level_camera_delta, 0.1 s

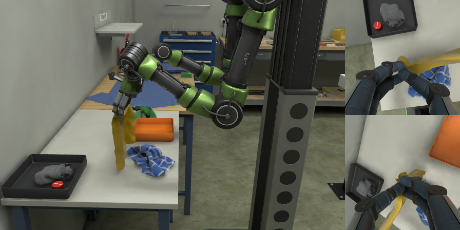R -187 427 1313, -38 93 0, 83 34 45, 0, tips 0 -5 145, 12 4 146, -12 5 147. L -187 416 1073, -38 93 1, 27 10 96, 0, tips 0 2 143, 12 -6 146, -12 -3 146. Base. Camera 686, 0 37 93, 100 -1 0

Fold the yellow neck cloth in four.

R493508511499502499501t500519489i500484492m500483491 L496504512499501499500t500484491i500514493m500516492 B500500500
